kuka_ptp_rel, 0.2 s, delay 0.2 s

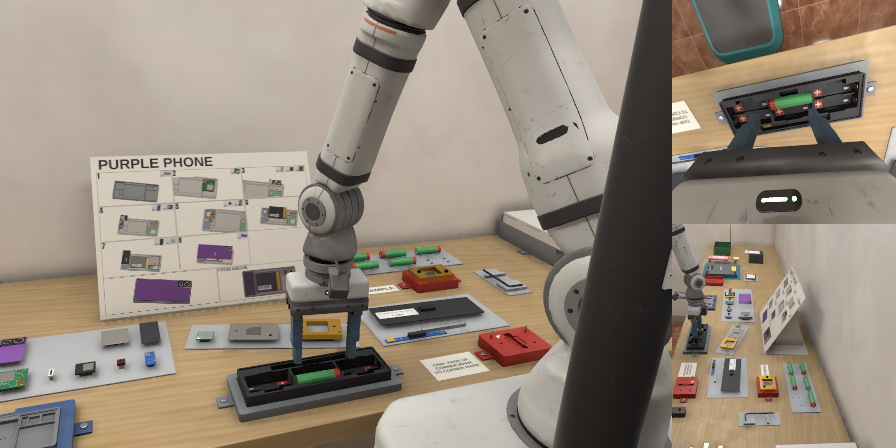R joints -32 25 136 0 19 -142, 363 192 858, 0 0 -100, 10 99 0, 70. Torso joints 502. Camera -317 445 1299, 89 -34 -32, -34 -94 5

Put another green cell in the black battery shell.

PTP_REL {A1 7.08, A2 2.08, A3 -4.59, A4 0.45, A5 2.46, A6 11.54}
GRIP(77.8)
